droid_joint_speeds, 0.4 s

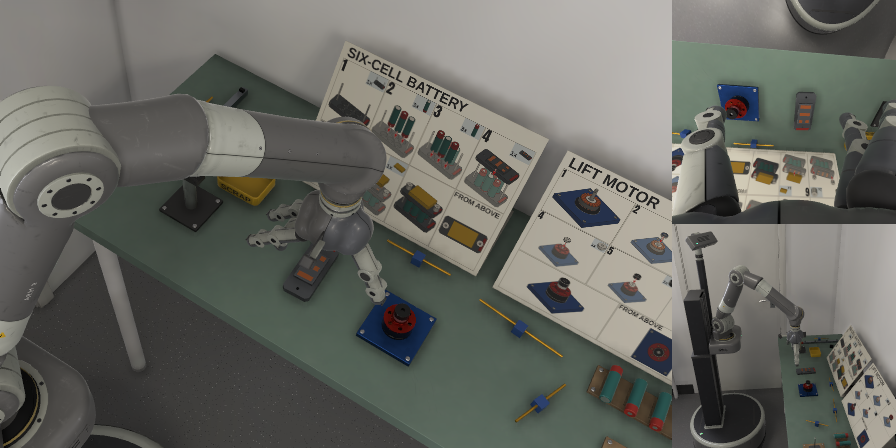R joints 37 21 8 103 -21 66 -136, 512 -267 987, 0 0 -100, 0 100 0, 152, tips 0 -92 176, 30 125 157, 0 90 178, -30 125 157. Torso joints 717. Camera -72 -502 1984, 54 22 -81, 50 -86 10

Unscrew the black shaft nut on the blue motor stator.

[-0.11, 0.07, -0.18, -0.11, 0.06, 0.04, 0.80, 0.17, 0.000, 0.041, -0.001, 0.000, 0.000, 0.000, 0.000, -0.045, -0.001, 0.000, 0.000, 0.000, 0.000]
